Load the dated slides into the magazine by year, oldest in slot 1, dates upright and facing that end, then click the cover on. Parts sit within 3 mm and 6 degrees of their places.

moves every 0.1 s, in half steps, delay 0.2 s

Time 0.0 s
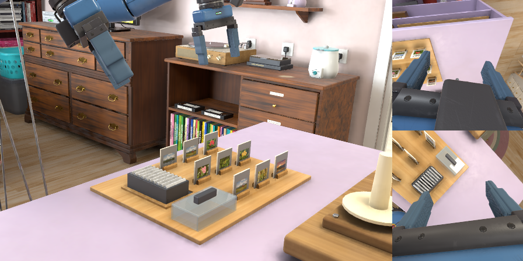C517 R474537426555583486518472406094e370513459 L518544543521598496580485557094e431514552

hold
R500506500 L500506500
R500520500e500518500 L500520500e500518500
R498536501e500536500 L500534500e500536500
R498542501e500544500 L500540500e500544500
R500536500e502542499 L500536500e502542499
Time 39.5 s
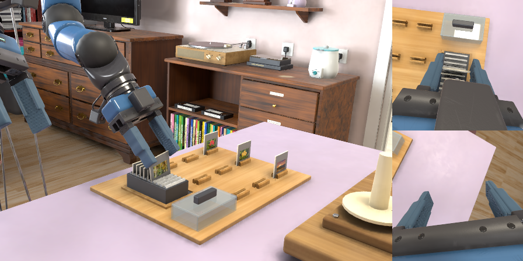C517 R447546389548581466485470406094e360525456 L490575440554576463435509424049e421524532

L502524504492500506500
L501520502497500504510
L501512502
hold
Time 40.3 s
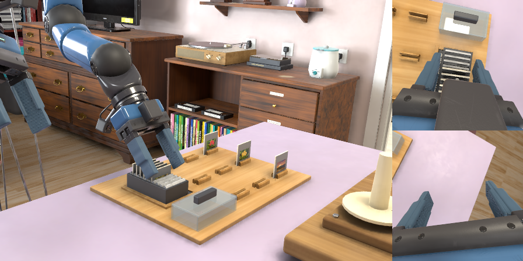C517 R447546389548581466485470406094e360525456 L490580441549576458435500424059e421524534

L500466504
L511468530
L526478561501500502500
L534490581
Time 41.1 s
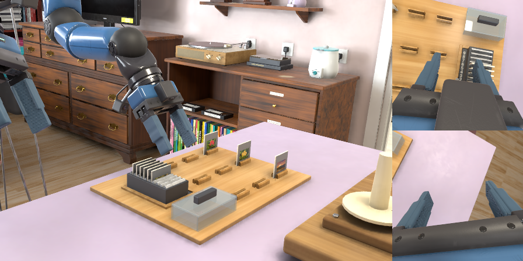C517 R447546389548581466485470406094e360525456 L498574460548577459435500424059e417526546

L540502592503500501500
L538504593503500501500
L539504590502500504500
L535504583
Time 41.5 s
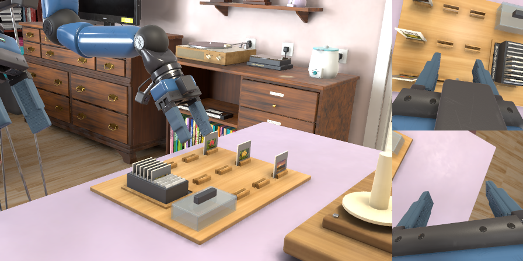C517 R447546389548581466485470406094e360525456 L507575481547579460434500425059e414527551

L530502570503498501500
L521502552
L512500532
L506500515
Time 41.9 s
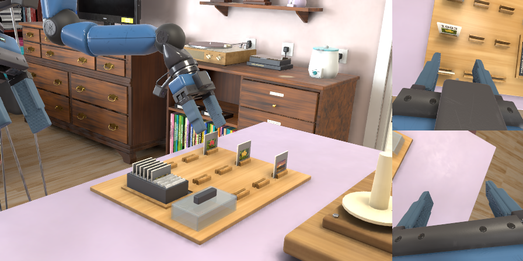C517 R447546389548581466485470406094e360525456 L514576498545580461435500424059e414527552

hold
hold
L502520499
L500536500501500502500
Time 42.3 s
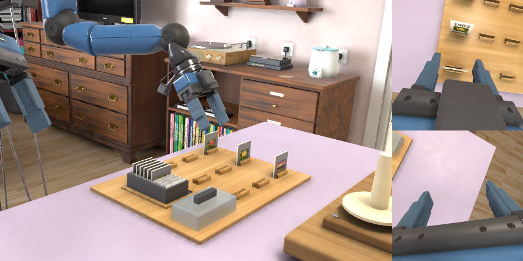C517 R447546389548581466485470406094e360525456 L515576501545580461435500424059e414527552

L500526500
L500508500
hold
L498500501500500500487
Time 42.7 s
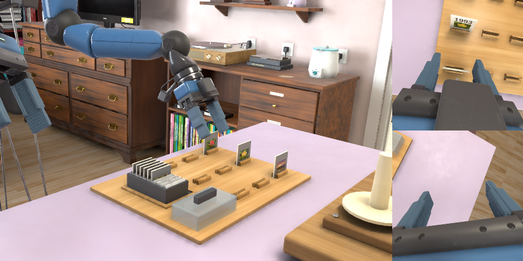C517 R447546389548581466485470406094e360525456 L515581501545581462435500424059e415527552

hold
L500502500
hold
L500500500
hold
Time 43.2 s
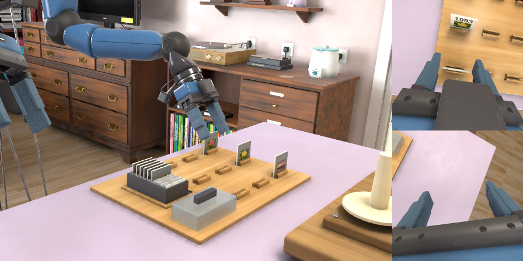C517 R447546389548581466485470406094e360525456 L515581501545581462435500424050e415527552

hold
L500500500500500500496
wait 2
L500482500
L497466495
L486464469501500497500
L475468441503500496500
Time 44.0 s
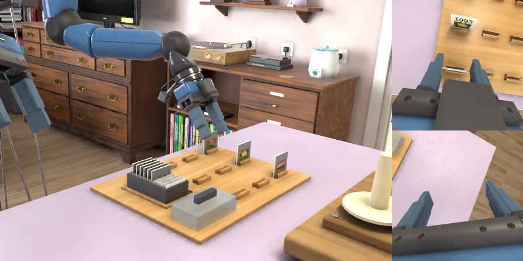C517 R447546389548581466485470406094e360525456 L515579501545581462435500424049e414527552

L469474421504500495500
L467476413504500495500
L466478411504502495500
L466478410505502497500
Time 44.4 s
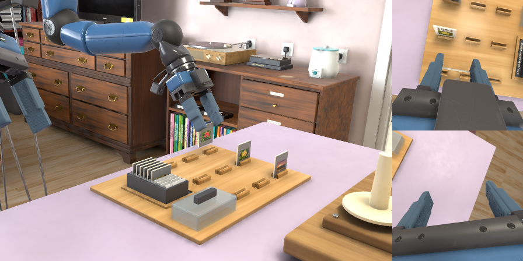C517 R447546389548581466485470406094e360525456 L510572487547580464435504424049e415527550

L466478410505500497500
L466476411504500495500
L465478412504500495500
L465478412504500495500
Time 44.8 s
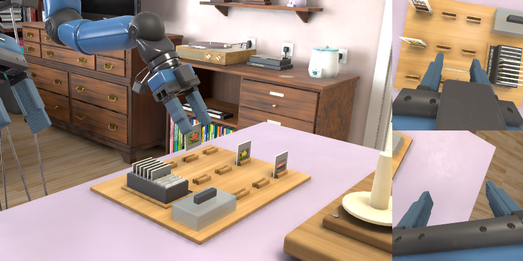C517 R447546389548581466485470406094e360525456 L502568467550580467435509424049e419526543

L466480411504500495500
L466486414505500497500
L472508431504502498500
L481532451503502496500
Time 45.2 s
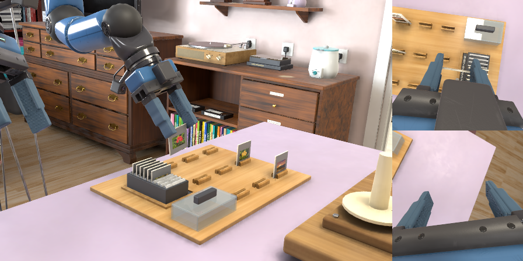C517 R447546389548581466485470406094e360525456 L495563448553579470436515425049e422523531

L489538474
L495528491
L499516498500500500500
hold
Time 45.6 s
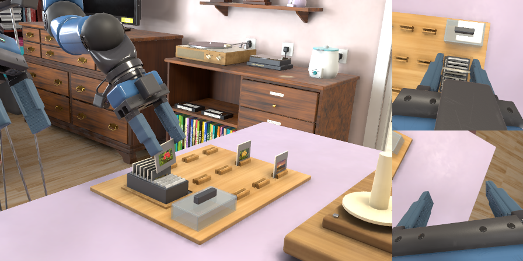C517 R447546389548581466485470406094e360525456 L491569438554579472436517425049e423522526

hold
hold
L498510501501500502500
L499518503
L500514500499500503500
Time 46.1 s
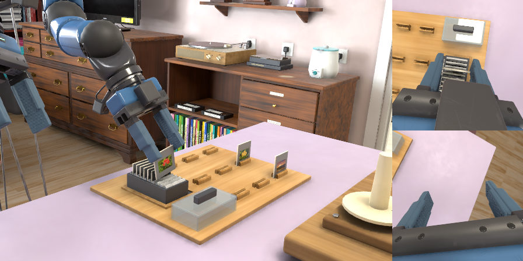C517 R447546389548581466485470406094e360525456 L491571438554579472436517425049e423521526

L499508498497500504500
L501506502490500507500
L503510505486500512500
L504518507484500513500
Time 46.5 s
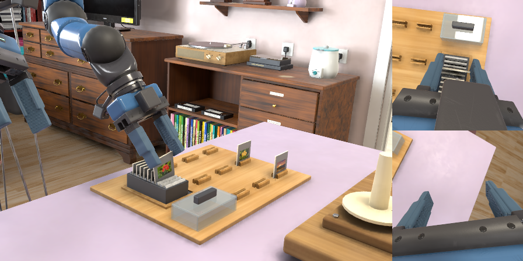C517 R447546389548581466485470406094e360525456 L491574438552580471435515425049e424522527

L506524506488500511500
L502524504492500506500
L501520502497500504510
L501512502
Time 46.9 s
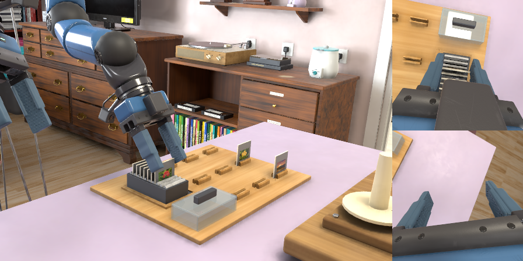C517 R447546389548581466485470406094e360525456 L492578439545581463435501424049e424522529

L500504500
hold
hold
hold
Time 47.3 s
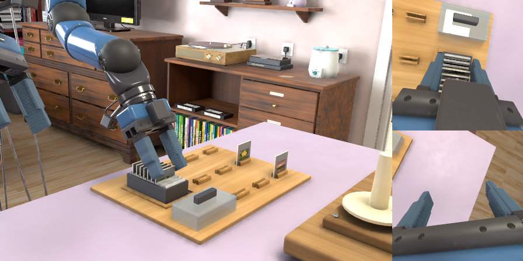C517 R447546389548581466485470406094e360525456 L492580439544581462435500424053e424522529

hold
hold
hold
hold
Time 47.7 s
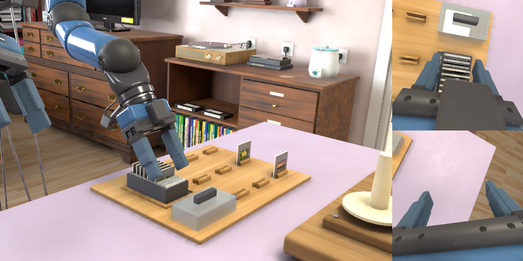C517 R447546389548581466485470406094e360525456 L492580440544581462435500424059e424522529

L500482500
L505466504
L519468524497500499500
L540478545
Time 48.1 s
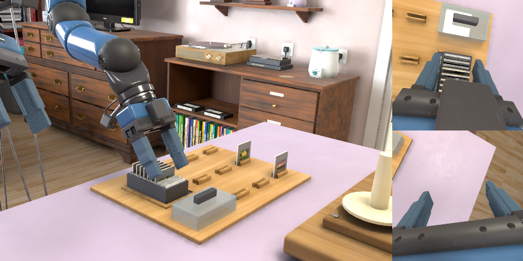C517 R447546389548581466485470406094e360525456 L492578439544581462435500424059e424522530

L553490562
L562498569499500498500
L565504572
L565504572499500498500
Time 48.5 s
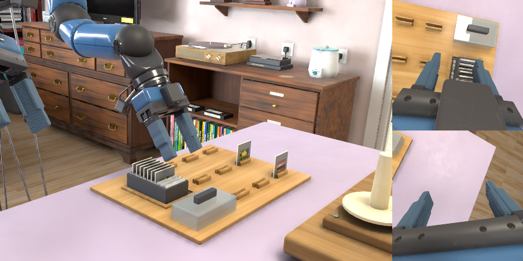C517 R447546389548581466485470406094e360525456 L501574450545581461435500424059e425524536

L564502573
L564502573499500498500
L565502572498500496500
L563504571
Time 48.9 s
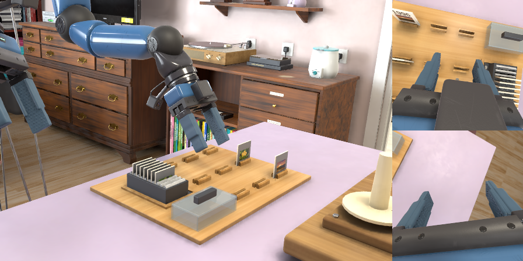C517 R447546389548581466485470406094e360525456 L516575466545580460434499425059e428524540

L557504565
L549502553
L536500538499498498500
L522500525
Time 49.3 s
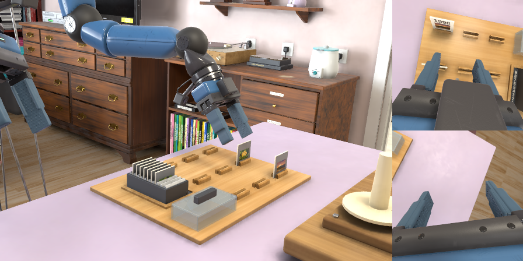C517 R447546389548581466485470406094e360525456 L529575481546579459434500425059e432523542

L509500513
hold
hold
hold
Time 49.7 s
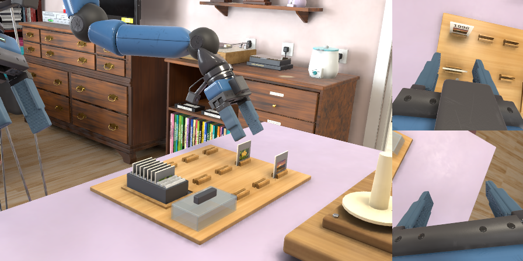C517 R447546389548581466485470406094e360525456 L533576485547578459435500424059e433523543

L499520498
L499538498502500499487
L500528500
hold
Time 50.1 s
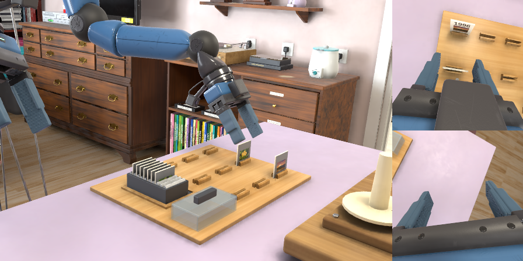C517 R447546389548581466485470406094e360525456 L533580485547579460435500424059e434523543

L500500500
hold
hold
L500500500500500500496
hold
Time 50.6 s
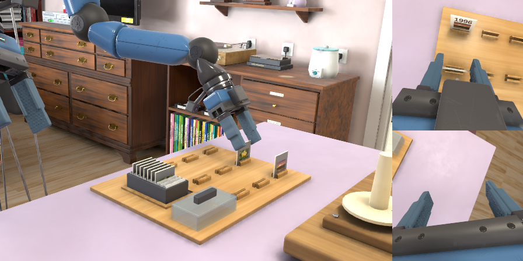C517 R447546389548581466485470406094e360525456 L533581485547578460435500424049e434523543

hold
L495484496
L489472488
L473472467502500499500
L455480445504500498500
L444484433504500495500
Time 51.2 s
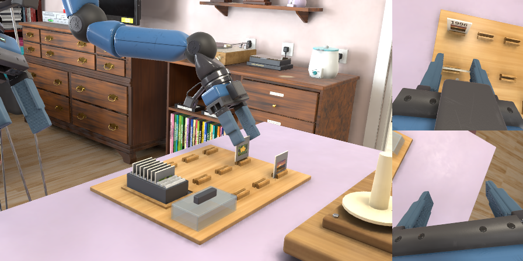C517 R447546389548581466485470406094e360525456 L530577482548579460435501424049e432523542

L439486428506502494500
L438486426506502494500
L437488425506500494500
L438488426504500495500
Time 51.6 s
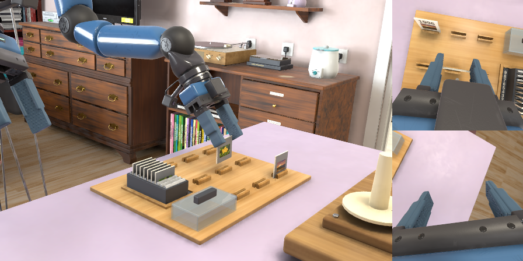C517 R447546389548581466485470406094e360525456 L517574466550578464435507425049e427524539

L438488426504500495500
L438488426506500494500
L441488427506500494500
L446490433505500497500
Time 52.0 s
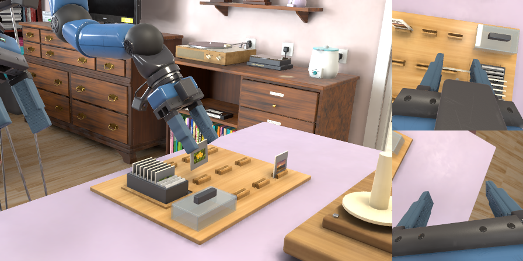C517 R447546389548581466485470406094e360525456 L504571450554578467436513425049e425523533

L454492443504502498500
L467500463504502498500
L483504480
L494504492
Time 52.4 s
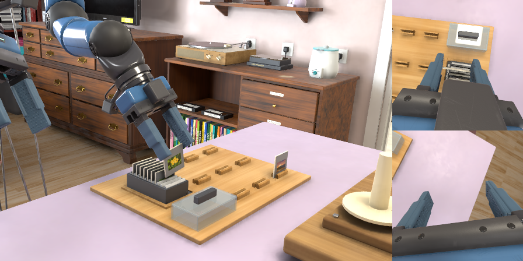C517 R447546389548581466485470406094e360525456 L493570437556577470436518426049e424521526

hold
hold
hold
L498510501
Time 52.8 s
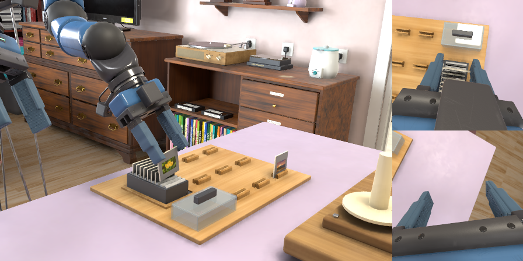C517 R447546389548581466485470406094e360525456 L493570437556577470435517426049e424521525

L498518501500498500500
L498516501
L499508498497500504500
L501508502491500509500
L505510504484500513500
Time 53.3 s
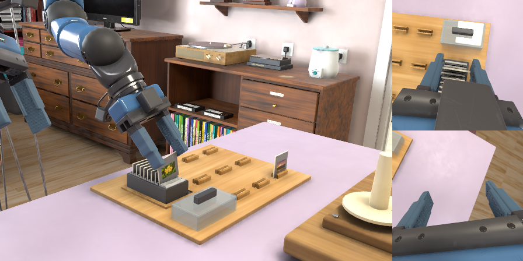C517 R447546389548581466485470406094e360525456 L493574437556578470436517425049e424521525

L506518506484500513500
L504524507488500511500
L503524505492500506500
L501520502495500503510
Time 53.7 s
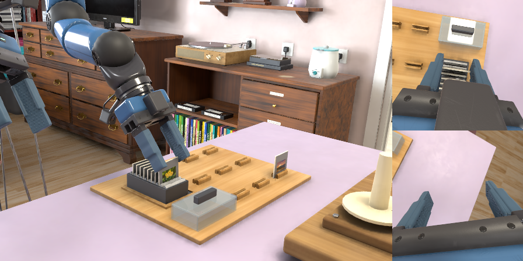C517 R447546389548581466485470406094e360525456 L494577438549579463435504424049e425522528

L500512500498500501500
hold
hold
hold
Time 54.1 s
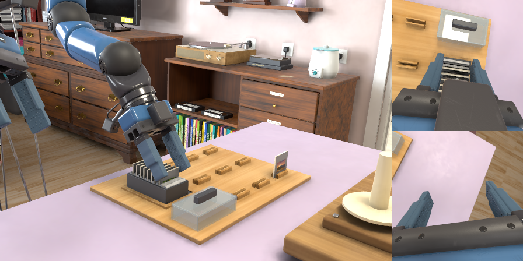C517 R447546389548581466485470406094e360525456 L494581438547579460435500424059e425522529

hold
hold
hold
L500482500
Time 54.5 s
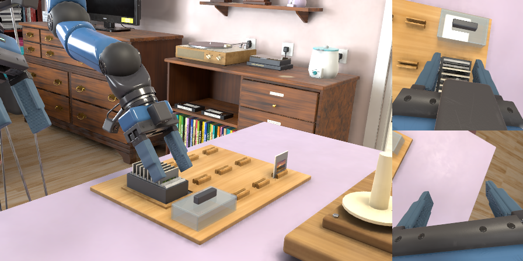C517 R447546389548581466485470406094e360525456 L494580438547579460435500424059e425522529

L504464503
L529466516
L558478533
L577490543499500498500
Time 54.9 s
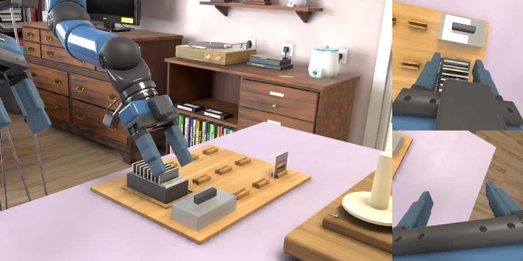C517 R447546389548581466485470406094e360525456 L495576438547579460435500424059e425522529

L587500549
L589504552497500499500
L588502551
L588504551499500498500
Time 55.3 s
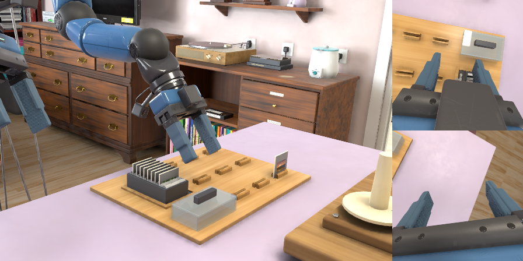C517 R447546389548581466485470406094e360525456 L512574448547578459435500424059e432521531

L590502550
L588502551499500498500
L587502549498500496500
L578504545
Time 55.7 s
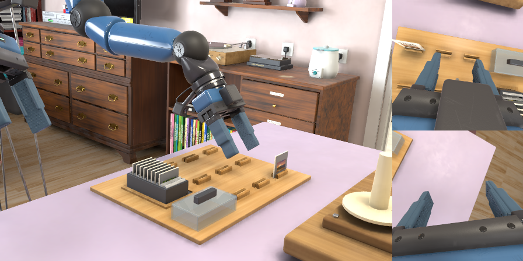C517 R447546389548581466485470406094e360525456 L532575459548577458435500424059e442518531

L565502538
L549500528
L530498518
L514498509
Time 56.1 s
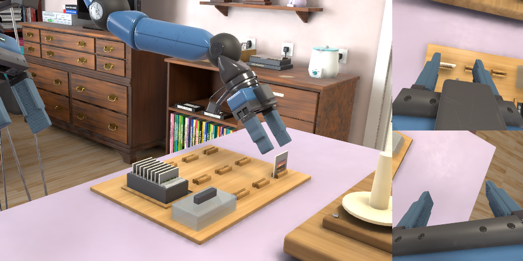C517 R447546389548581466485470406094e360525456 L549576469549576458434500424059e452513531

hold
hold
hold
L500520500
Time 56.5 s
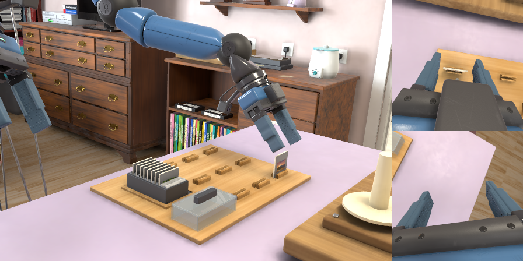C517 R447546389548581466485470406094e360525456 L551576470549576458435500424059e454512531

L500538500499500498487
L500528500
hold
L499500498
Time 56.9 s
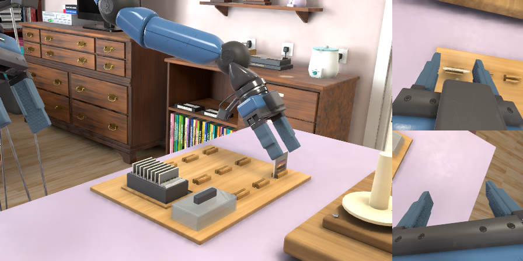C517 R447546389548581466485470406094e360525456 L551581470550576457435500424059e455511530

hold
hold
hold
L501500502500500500496
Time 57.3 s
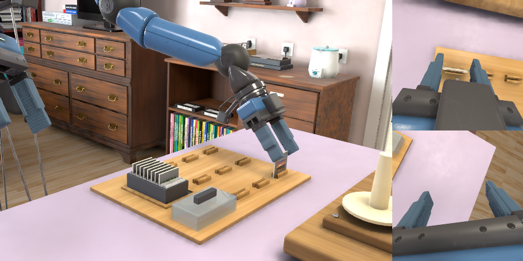C517 R447546389548581466485470406094e360525456 L551581470550576458435500424050e455511530

hold
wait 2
L495482498
L487466493
L465462478502500499500
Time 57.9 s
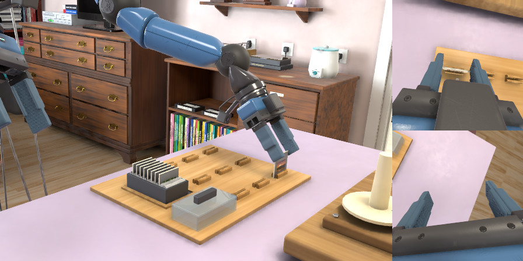C517 R447546389548581466485470406094e360525456 L551580470550576458435500424049e454511530

L442466463505500497500
L423478453504500495500
L415486448504500495500
L412492445506500494500
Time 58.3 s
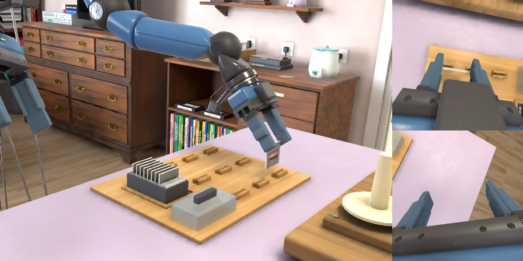C517 R447546389548581466485470406094e360525456 L542573464551576460435503424049e444517531

L412492445506500494500
L413494447506500494500
L413492447506500494500
L412492445504500495500
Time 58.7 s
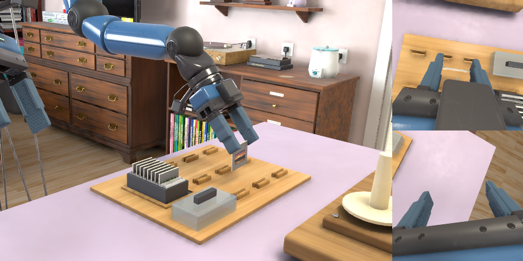C517 R447546389548581466485470406094e360525456 L520571451554576464435510424049e433520530

L415492446504500495500
L422494451504500495500
L434496460505500497500
L455502472
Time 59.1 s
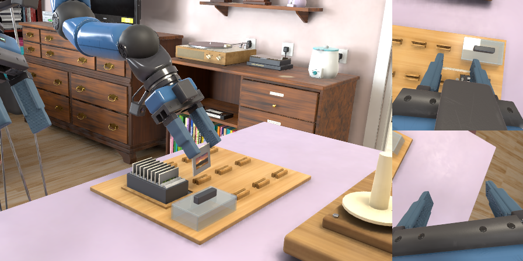C517 R447546389548581466485470406094e360525456 L504569440557575466436515425049e426521527

L475506484502502499500
L490506494
L497502499500500500500
hold
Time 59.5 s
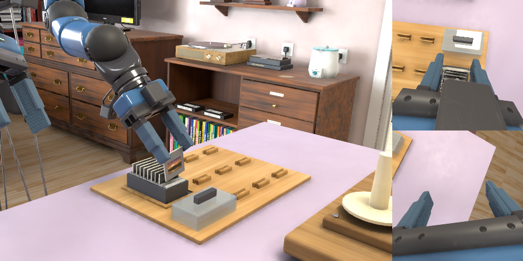C517 R447546389548581466485470406094e360525456 L495570435558575468436518425049e424521525

hold
L500510500501500502500
L500518500
L498514501499500503500
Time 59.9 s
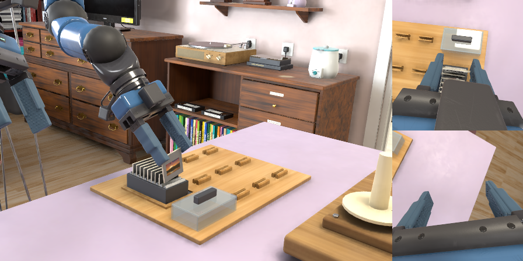C517 R447546389548581466485470406094e360525456 L495571435558575468436517425049e424521525

L497508499497500504500
L501508502490500507500
L505510504486500512500
L506518506484500513500
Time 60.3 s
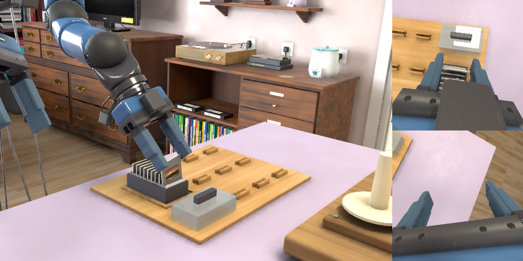C517 R447546389548581466485470406094e360525456 L495574435555576466435513425049e425521525

L503524505488500511500
L502526504492500506500
L501520502497500504510
L501510502
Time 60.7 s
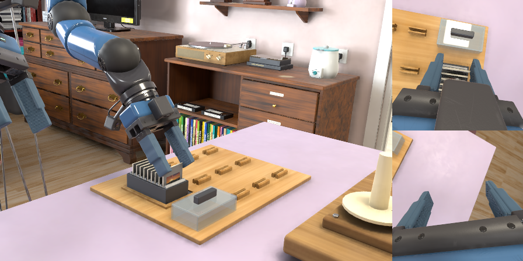C517 R447546389548581466485470406094e360525456 L496579436549577459435501424049e425522528

L501504502
hold
hold
hold
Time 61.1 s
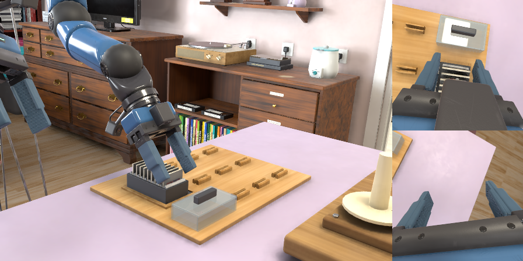C517 R447546389548581466485470406094e360525456 L496580436549577459435501424059e426521527

L506488494500500500507
L513478486
L530480471502500504500
L545490456504500507500
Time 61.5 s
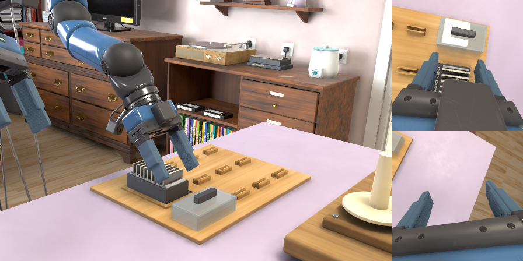C517 R447546389548581466485470406094e360525456 L498578434548577459435501424066e427521526

L551494450506500506500
L546496455506500506500
L533496469506500506500
L519496481
